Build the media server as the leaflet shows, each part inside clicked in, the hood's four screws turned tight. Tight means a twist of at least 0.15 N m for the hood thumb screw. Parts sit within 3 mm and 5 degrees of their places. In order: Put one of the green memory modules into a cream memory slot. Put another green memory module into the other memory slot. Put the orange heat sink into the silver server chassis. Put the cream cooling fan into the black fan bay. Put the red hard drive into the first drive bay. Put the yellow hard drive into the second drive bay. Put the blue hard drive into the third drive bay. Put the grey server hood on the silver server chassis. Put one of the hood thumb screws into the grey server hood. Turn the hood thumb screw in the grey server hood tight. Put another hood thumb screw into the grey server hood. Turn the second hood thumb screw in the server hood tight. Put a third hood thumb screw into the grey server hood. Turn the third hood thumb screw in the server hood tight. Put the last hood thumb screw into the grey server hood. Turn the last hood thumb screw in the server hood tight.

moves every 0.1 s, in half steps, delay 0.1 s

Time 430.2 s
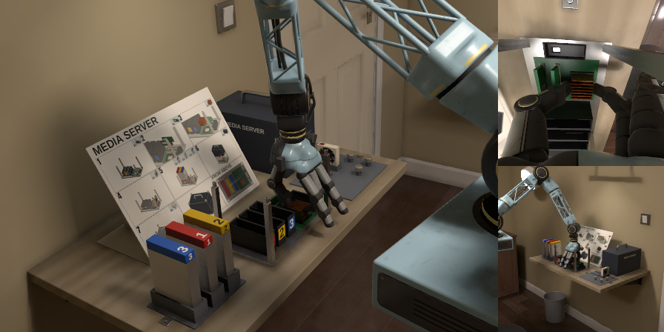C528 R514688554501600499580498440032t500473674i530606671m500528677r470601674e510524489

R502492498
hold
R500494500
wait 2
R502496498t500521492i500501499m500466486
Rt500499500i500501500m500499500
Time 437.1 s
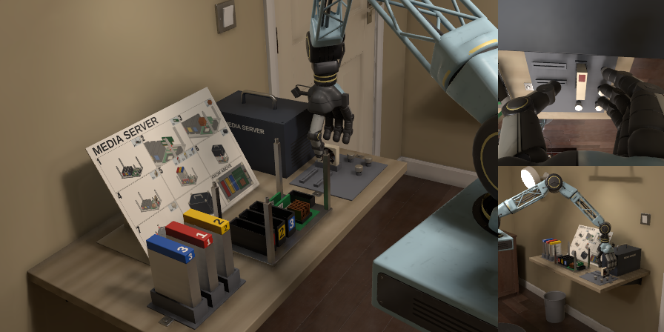C528 R542678619503600503559496580072t500451676i530546678m500547678r470546678e545537528

Rt500512500i500488500m500488500r500488500
Rt500512500i500488500m500488500r500488500
Rt500505500i500495500m500494500r500495500
Rt500505500i500495500m500494500r500495500
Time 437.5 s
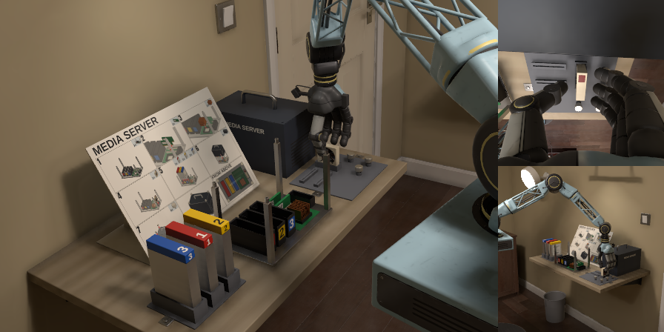C528 R542679619503600503559496580043t500465676i530530678m500531678r470530678e545537528

Rt500505500i500495500m500494500r500495500
Rt500505500
R500498500t500505500i500495500m500494500r500495500
Rt500505500i500495500m500494500r500495500
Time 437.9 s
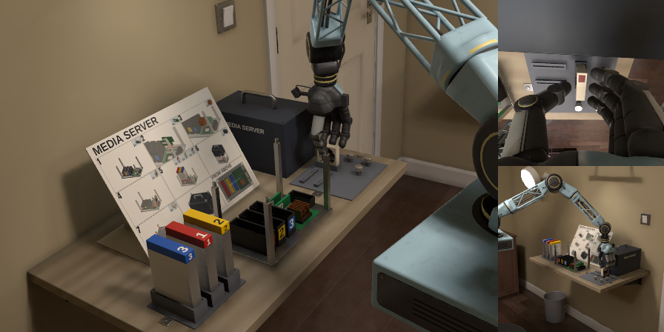C528 R542679619503600503559496580030t500471676i530524678m500524678r470524678e545537528

Rt500505500i500495500m500494500r500495500
Rt500505500i500495500m500494500r500495500
Rt500505500i500495500m500494500r500495500
Rt500505500i500495500m500494500r500495500
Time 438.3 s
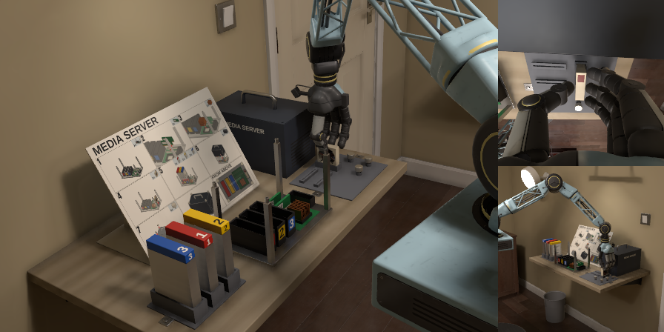C528 R542678619503600503559496580018t500476676i530519678m500517678r470519678e545536528

Rt500501500i500495500m500499499r500495500
Rt500503499i500499500m500497499r500499500
Rt500519492i500492496m500489495r500492496
Rt500534483i500484493m500481493r500484493
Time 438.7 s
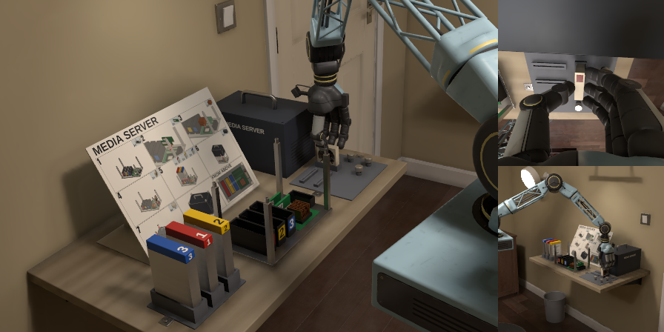C528 R542678619503600504559496580015t500477677i530515679m500515679r470515679e545536528

Rt500541476i500479490m500477489r500479490
R500500500t500539477
Rm500476489
Ri500479490r500479490
Rt500537478
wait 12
R500486500
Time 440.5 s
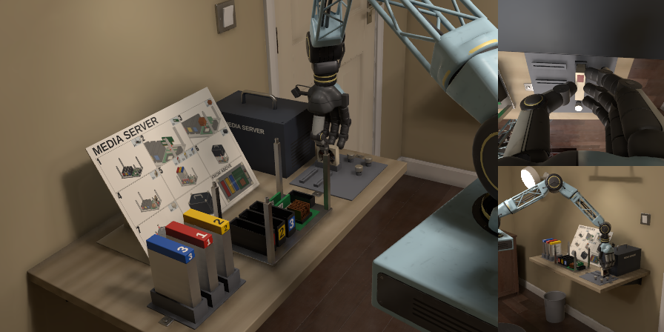C528 R542678619503600503559496580010t500481675i530515678m500514678r470515678e545537528

R500468500
R497446495
R493432486t500529483i500486494m500482492r500486494
R481434463
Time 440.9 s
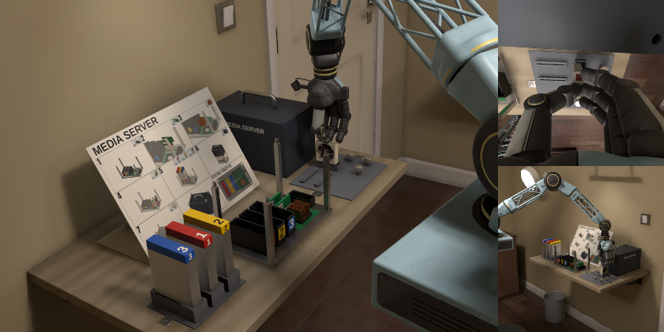C528 R542672619503600504559496580000t500491671i530507675m500508676r470507675e546532525

R469450436t500523486m500479491r500495499
R460472420t500486507i500516509m500501501r500515509
R464490431t500488508i500513509m500497501r500513509
R483498466t500492507i500510507m500495500r500510507
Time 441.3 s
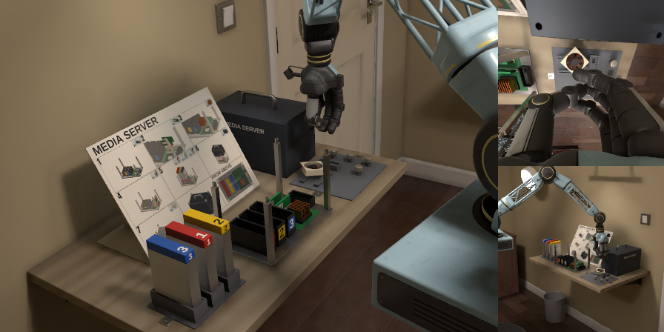C528 R537661609502600504559495580000t500498668i530495669m500513677r470494669e543520514

R497500493m500495500
Rt500502501m500496500
Rt500509496i500496498m500494498r500495498
Rt500512493i500498498m500497497r500496495
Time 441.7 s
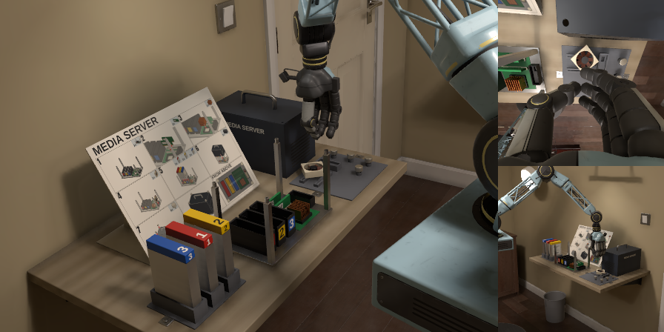C528 R533661603503600504560495580000t500488676i530507678m500509679r470507678e542518512

Rt500478500i500511499m500511499r500489493
Rt500468505i500518504r500482489
Rt500461507i500524507r500480487
Rt500460503i500524506r500485489
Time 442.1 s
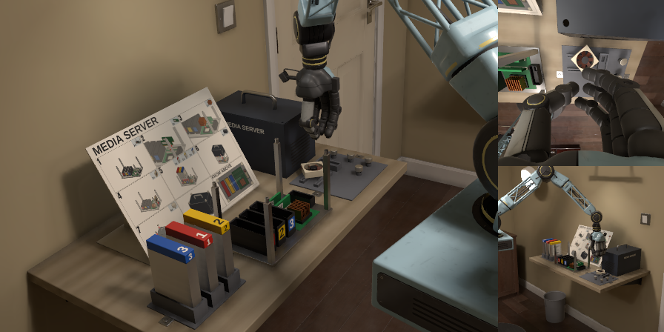C528 R533661603503600503559496580015t500478676i530514677m500516678r470496671e542518512

Rt500464498i500525504r500491491
Rt500472496i500525502m500501500r500495492
Ri500526500r500496492
Ri500526498r500497492
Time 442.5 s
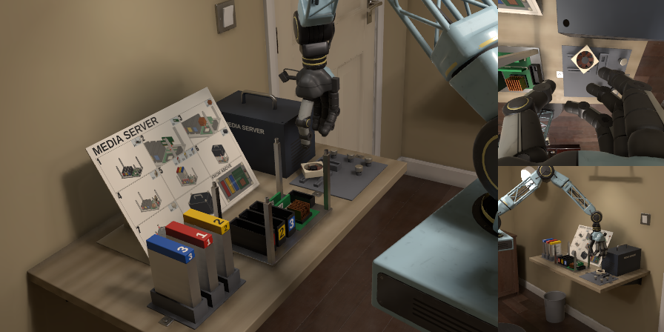C528 R533661602503600503559496580060t500436678i530543684m500520678r470480658e542518512

Ri500526497r500497493
Ri500526495r500497492
Ri500525493r500498492
Ri500525491r500498492
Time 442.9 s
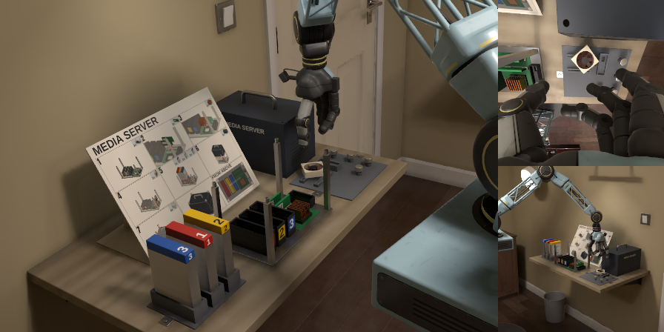C528 R533661603503600503559496580069t500428676i530575681m500520678r470476648e542518512

Ri500511496r500503496
Ri500510496r500499492
Ri500516492r500499492
Ri500521488r500498491
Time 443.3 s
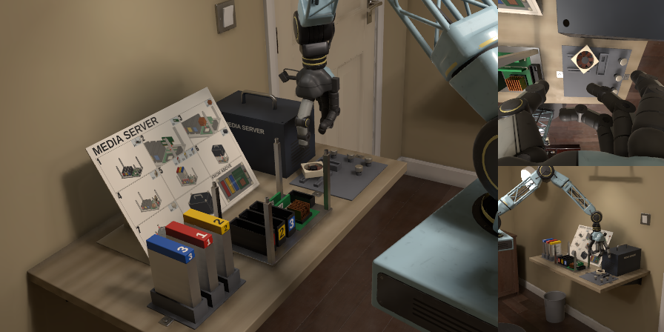C528 R533661603503600503559496580069t500428676i530595675m500520678r470476640e542518512

Ri500518488r500499491
Ri500514491r500500492
Ri500509494r500500492
Ri500506495r500500492
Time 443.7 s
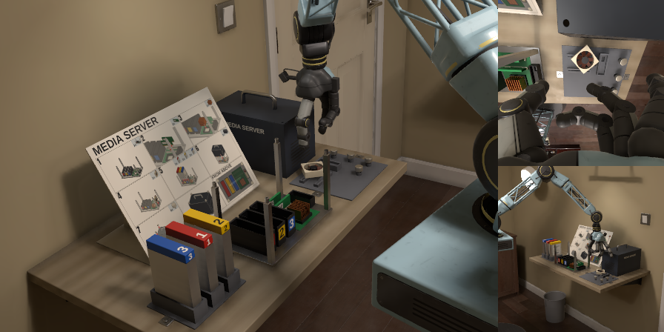C528 R533661603503600503559496580069t500428676i530617662m500520678r470474628e542518512

Ri500505496r500501493
hold
hold
R503500497500514502500t500496500
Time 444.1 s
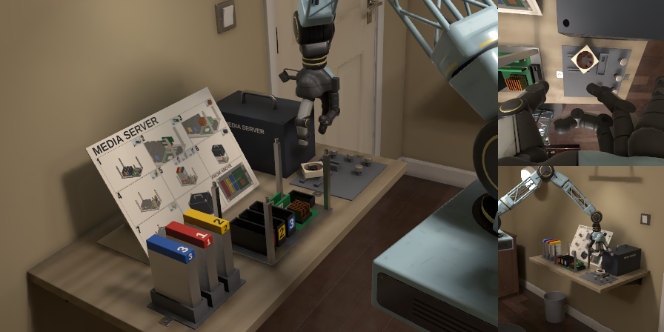C528 R533661603503600503559496580069t500428676i530625656m500520678r470475620e542518512

R507502495500532502500i500501499
R510504494499544504500i500502498
R510506494499552504500
R511506494499554504500
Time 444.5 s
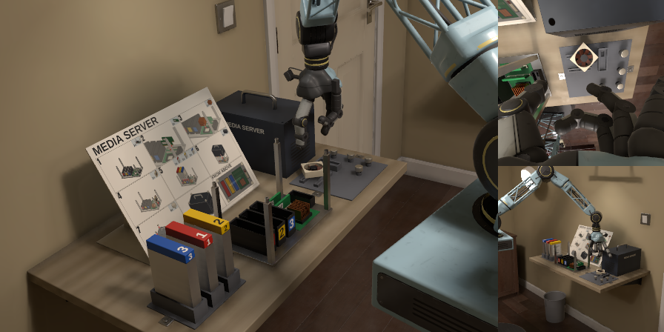C528 R534661602501600503575497566072t500425676i530627655m500520678r470475619e541519511

R510506494499554504500
R507506495497556503500
R507506495497556503500
R507506495497554503500
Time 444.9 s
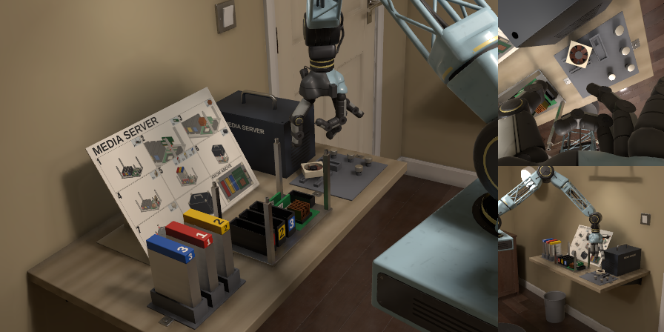C528 R536663600499600501595501530072t500424676i530628654m500520678r470475619e538520511

R508508493497554503500
R507508495495554503500
R504508499495554503500
R500508498495554503500
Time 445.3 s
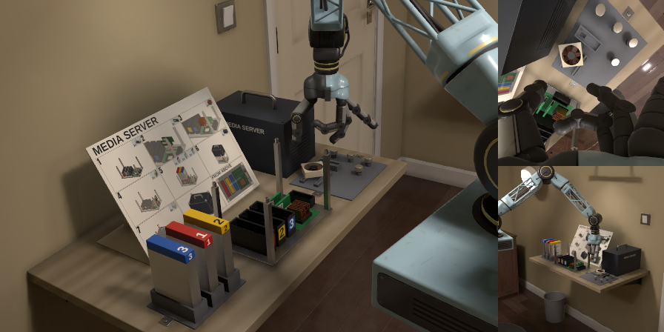C528 R538664599496600500599503488072t500424676i530628654m500520678r470475619e535522511

R500510498495554503500
R500512498495554503500
R500512500496554501500
R496510501494554501500
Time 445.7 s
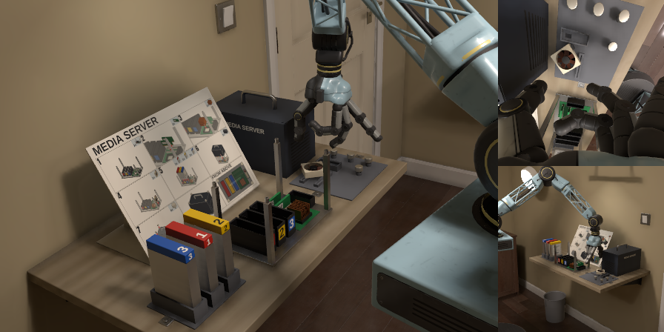C528 R538667599493600498586505449072t500424676i530628654m500520678r470475619e531525511

R493512503493554503500
R493514505493554503500
R493514505494554501500
R491516504492554500500
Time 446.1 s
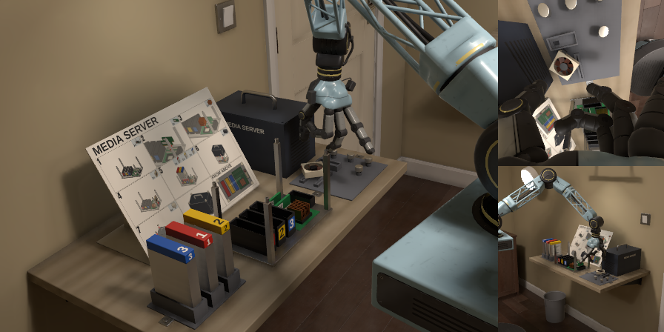C528 R537669600491599496557502418072t500424676i530628654m500520678r470475619e527530512

R489520506492554500500
R488522508494546501500
R486524507496536501500
R485528511498522502500
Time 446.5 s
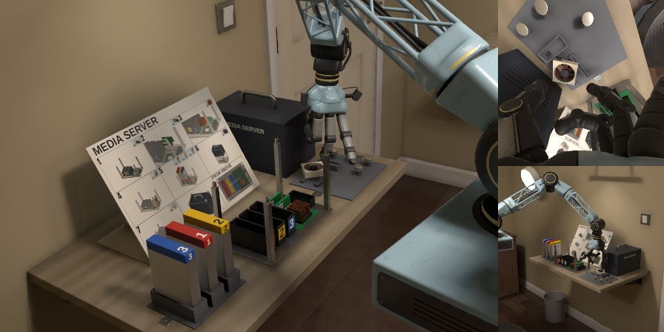C528 R534673601489599495521497402072t500424676i530628654m500520678r470475619e523536514

R485532513
R490522508500502500500
hold
hold
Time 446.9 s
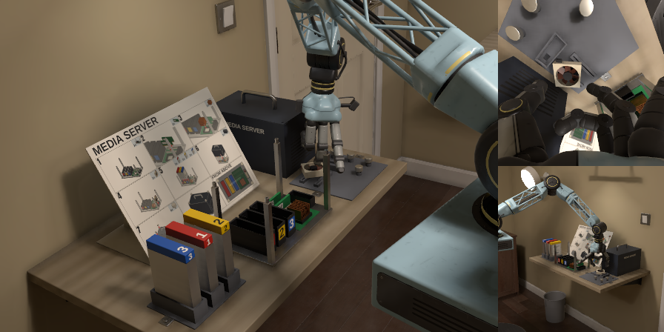C528 R531679603488599494511496401072t500424676i530628654m500520678r470475619e522542516

hold
R500514500
R500528502
R500536502
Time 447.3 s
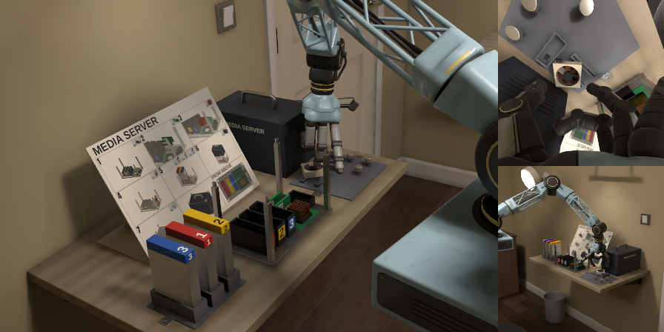C528 R531679603488599495511496401072t500424676i530628654m500520678r470475619e522542517

R500536502500500502500
R500528500
R502520500
R500518498
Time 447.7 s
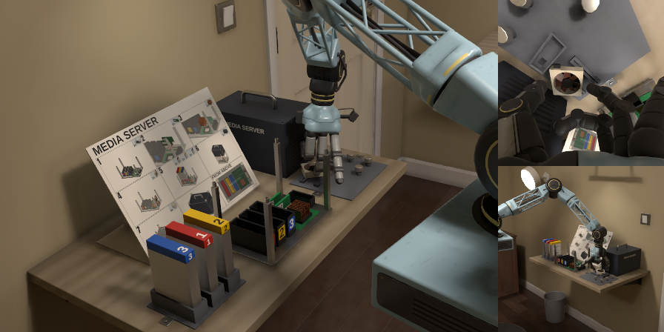C528 R531688603487599494511496401072t500424676i530628654m500520678r470475619e522546519

R500516498
R500510500
hold
hold
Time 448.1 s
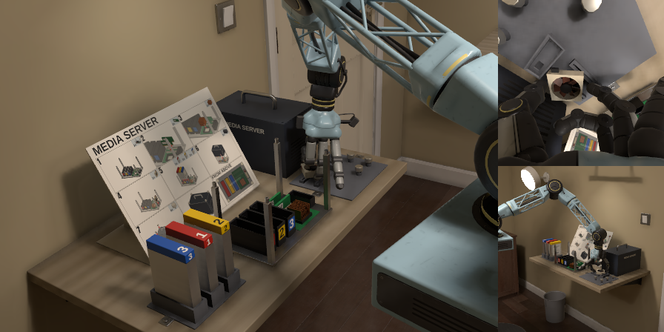C528 R531691603487599494511496401073t500424676i530628654m500521678r470475619e522548520

Rt500508501m500497501
hold
Rt500508500
Rt500506500
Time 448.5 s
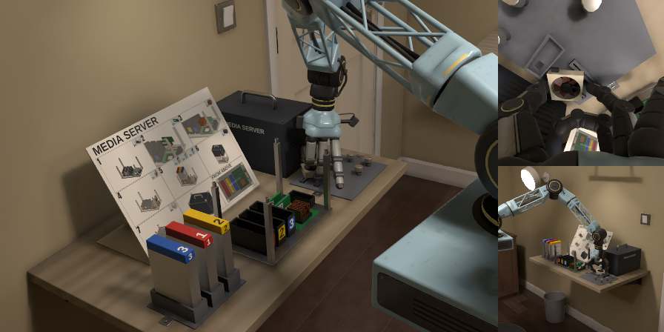C528 R531691603487599494511496401066t500430677i530628654m500519679r470475619e522548520

Rt500506499
Rt500507499
Rt500508499
Rt500509499
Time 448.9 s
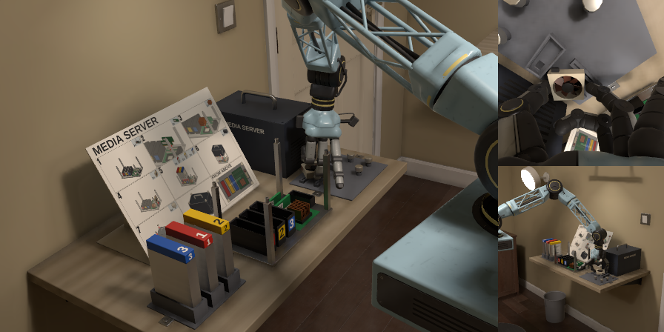C528 R531690603487599494511496401061t500434676i530628654m500518679r470475619e522548520

Rt500508499m500499500
Rt500507500
Rt500506501
Rt500504502
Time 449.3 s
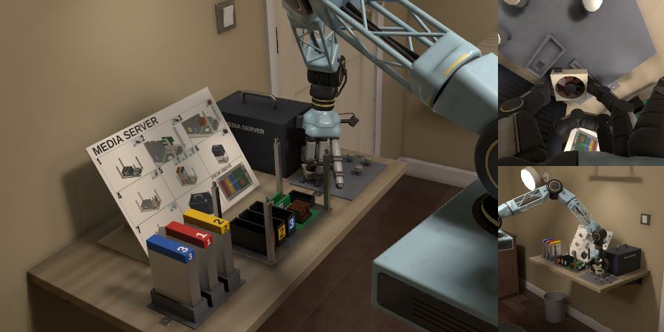C528 R531690603487599494511496401056t500440675i530628654m500519679r470475619e522548520

R500500498
R500490498t500503502
R502480498500498500500t500501501
R508474500500494500500t500499500
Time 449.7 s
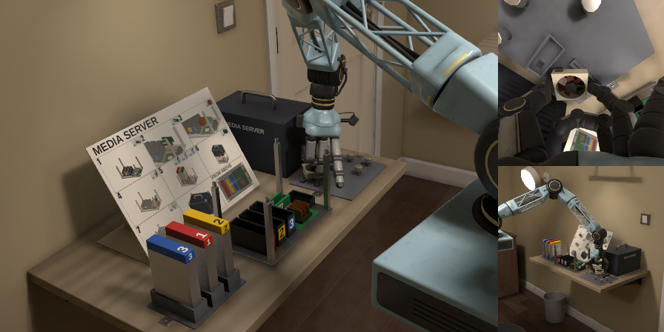C528 R531689603487599494511496401057t500440677i530628654m500520679r470475619e522548520

R514476501500490500500t500498499e503488495
R517484506502484500500
R516492512502478500500
R517498514502476498500t500503499
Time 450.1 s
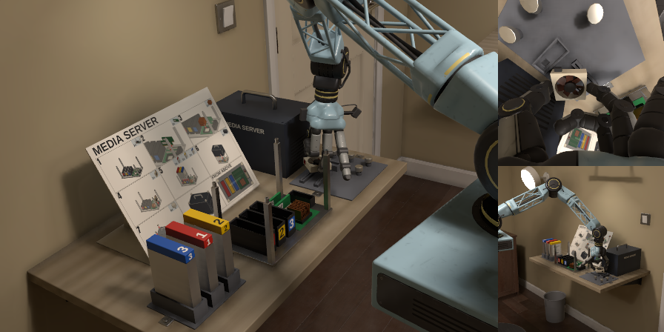C528 R534685604487599494521497402058t500438676i530628654m500519679r470475619e523545519

R515500514502476498500t500504498
R514498513502476500500m500497500
R515498514500478500500t500503499
R516500512500478500500
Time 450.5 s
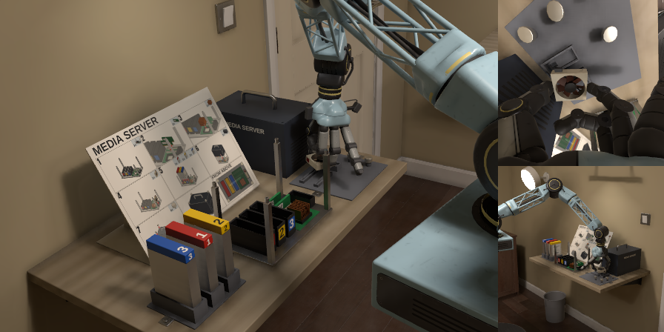C528 R537685607489599493538498408057t500439675i530628654m500520680r470475619e526545522

R514500513502476500500t500501501
R515498514502476500500
R517500514502478500500
R515500514502478500500
